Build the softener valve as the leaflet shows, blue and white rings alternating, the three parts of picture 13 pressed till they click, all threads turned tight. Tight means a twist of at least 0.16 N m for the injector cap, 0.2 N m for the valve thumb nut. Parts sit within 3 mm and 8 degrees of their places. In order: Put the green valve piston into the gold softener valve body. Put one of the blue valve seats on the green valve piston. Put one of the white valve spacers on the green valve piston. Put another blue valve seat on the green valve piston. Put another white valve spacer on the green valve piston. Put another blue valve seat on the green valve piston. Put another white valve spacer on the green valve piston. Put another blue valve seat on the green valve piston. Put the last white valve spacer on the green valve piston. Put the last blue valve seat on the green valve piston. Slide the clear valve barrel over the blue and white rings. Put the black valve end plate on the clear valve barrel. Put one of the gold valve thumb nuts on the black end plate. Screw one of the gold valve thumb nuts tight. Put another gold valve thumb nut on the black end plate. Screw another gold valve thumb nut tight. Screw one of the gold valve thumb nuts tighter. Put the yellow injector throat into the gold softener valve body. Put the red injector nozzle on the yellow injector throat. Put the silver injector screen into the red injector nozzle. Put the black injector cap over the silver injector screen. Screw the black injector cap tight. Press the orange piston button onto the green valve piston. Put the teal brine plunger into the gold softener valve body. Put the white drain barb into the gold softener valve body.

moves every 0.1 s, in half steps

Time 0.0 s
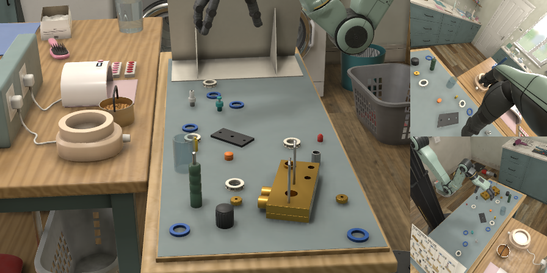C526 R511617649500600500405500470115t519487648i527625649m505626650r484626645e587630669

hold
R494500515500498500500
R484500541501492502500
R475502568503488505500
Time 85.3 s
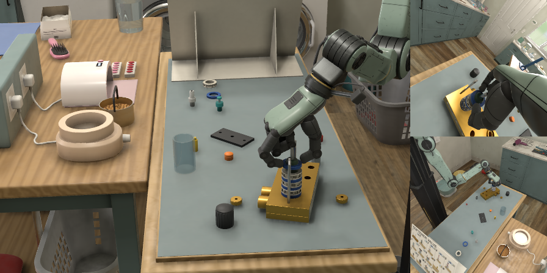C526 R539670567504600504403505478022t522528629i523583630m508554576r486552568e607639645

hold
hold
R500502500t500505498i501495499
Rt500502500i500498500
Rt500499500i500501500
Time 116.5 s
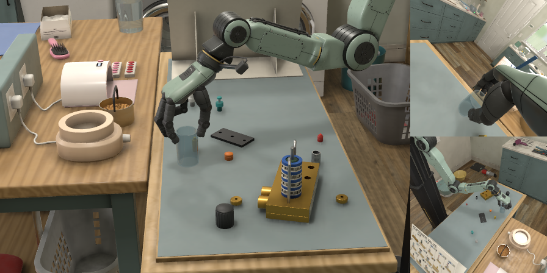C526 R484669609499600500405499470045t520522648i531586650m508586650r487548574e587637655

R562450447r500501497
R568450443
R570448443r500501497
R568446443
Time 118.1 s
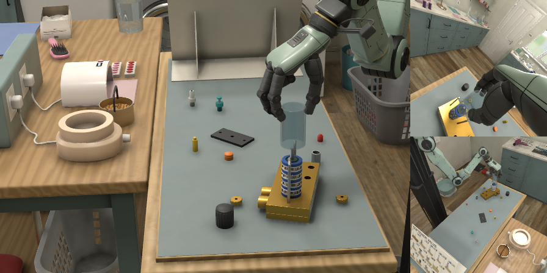C526 R539637565499600500405499470045t520521648i531585650m508586650r486552567e601635635

hold
hold
hold
R500500500
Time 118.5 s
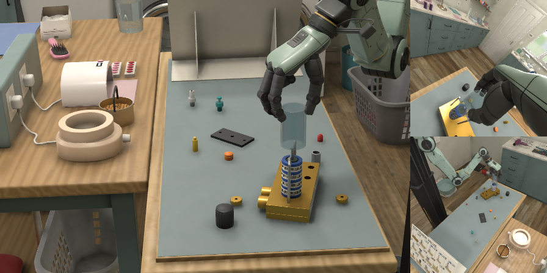C526 R539637566500600500405499470045t520521648i531585650m508586650r486552567e601635635

R500502500501500502500
R500508500
R500510500
R500510500
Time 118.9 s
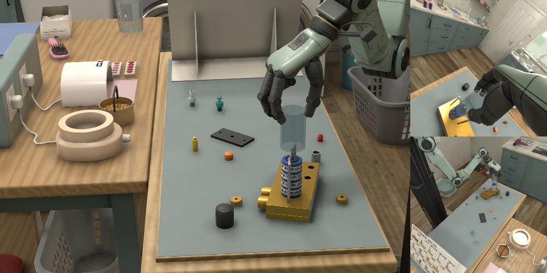C526 R539639566498600500405499470045t520521648i531585650m508586650r486552567e601636636

R500510500
R500512500
R500512500
R502510500
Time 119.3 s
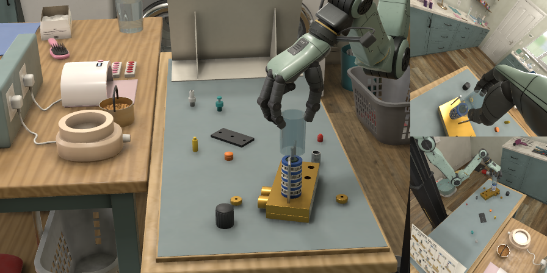C526 R539641565499600500405499470045t520521648i531585650m508586650r486552567e602636637

R502510500
R500510500
R500510500
R500510500
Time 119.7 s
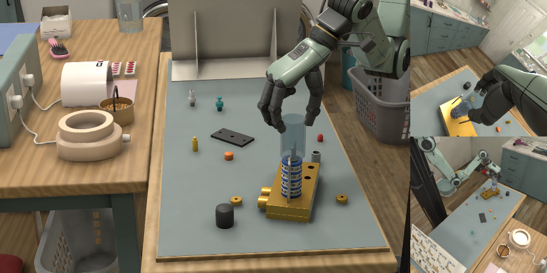C526 R539644565499600500405499470045t520521648i531585650m508586650r486552567e603637638

R500510500
R500508500
R500506500
R500504502
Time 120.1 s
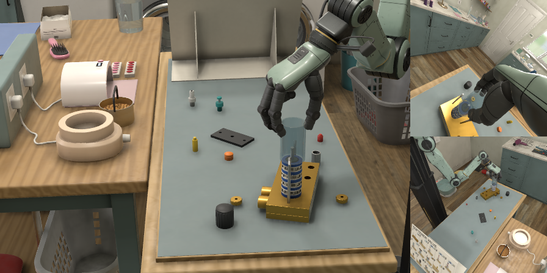C526 R539646565498600500405499470045t520521648i531585650m508586650r486552567e604637639

R500504502
R500506500
R500506500
R500508500
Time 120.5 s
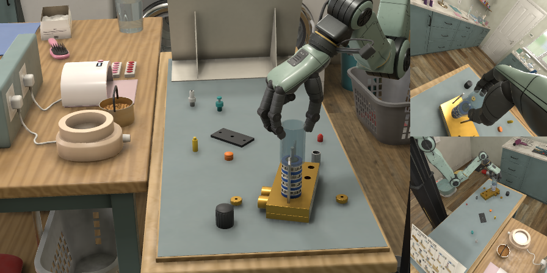C526 R539647565499600500405499470045t520521648i531585650m508586650r486552567e604638640

R500510500
R500510500
R500510500
R500510500
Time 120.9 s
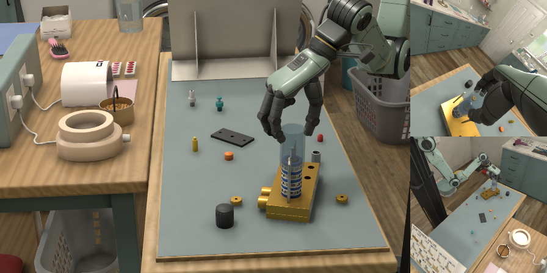C526 R539649565499600500405499470045t520521648i531585650m508586650r486552567e605638641

R500510500
R500510500
R500510500
R502510500
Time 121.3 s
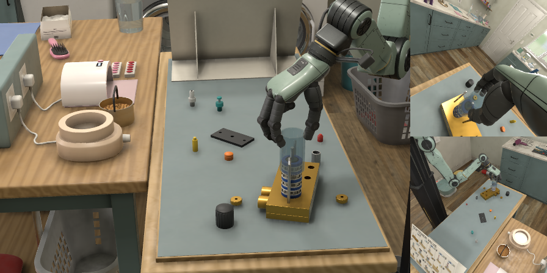C526 R539652565498600500405499470045t520521648i531585650m508586650r486552567e605639642

R501510502
R500512502
R500512500
R500510500
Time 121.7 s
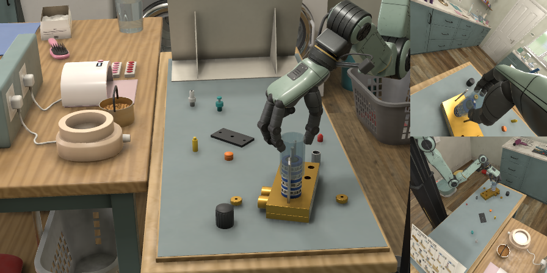C526 R539654566499600500405499470045t520521648i531585650m508586650r486552567e606639643

R500510500
R500510500
R500510500
R500510500
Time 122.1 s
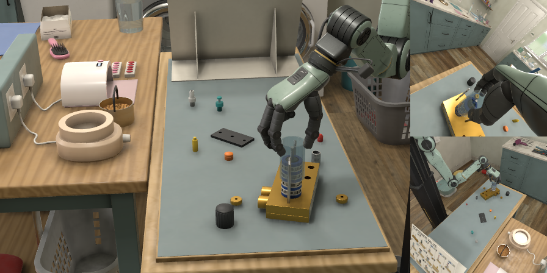C526 R539657565499600500405499470045t520521648i531585650m508586650r486552567e607639644

R500510500
R500510500
R500510500
R500510500
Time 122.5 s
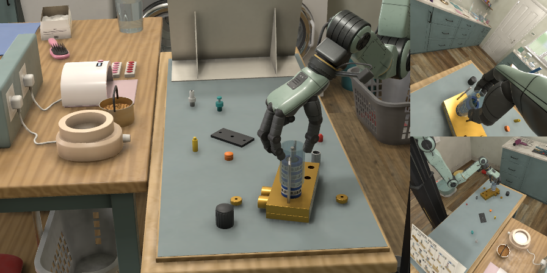C526 R539659565499600500405499470045t520521648i531585650m508586650r486552567e607640645

R500512502
R500512502m500494498
R500510500
R500510500
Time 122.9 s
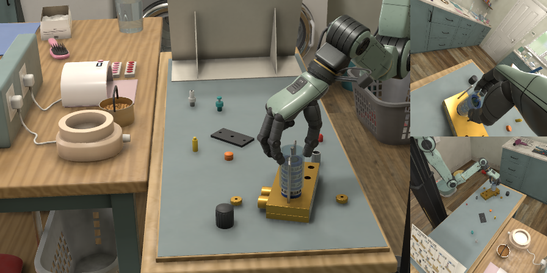C526 R539662566499600500405499470045t520521648i531585650m508585650r486552567e608640646

R500510500
R500510500
R500510500
R502510500
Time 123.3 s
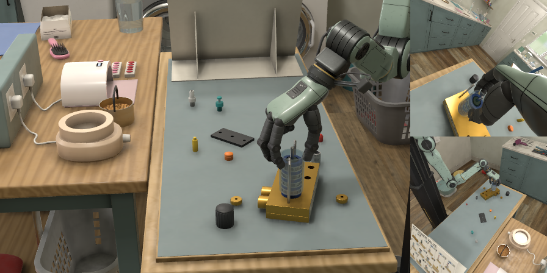C526 R539664565498600500405499470045t520521648i531585650m508585650r486552567e608640647

R502510500
R500508500
R500506500
R500504500
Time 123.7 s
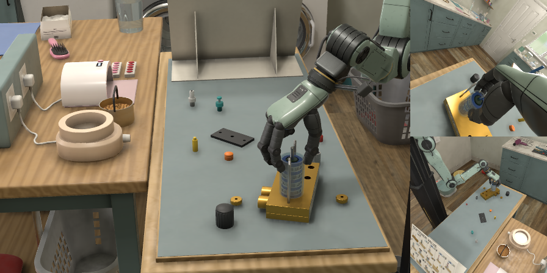C526 R539666565498600500405499470045t520521648i531585650m508585650r486552567e608640647

hold
hold
R500502502t500508499i500496499m500496498
Rt500503500i500499500m500498500
R500502500t500499500i500501500m500501500
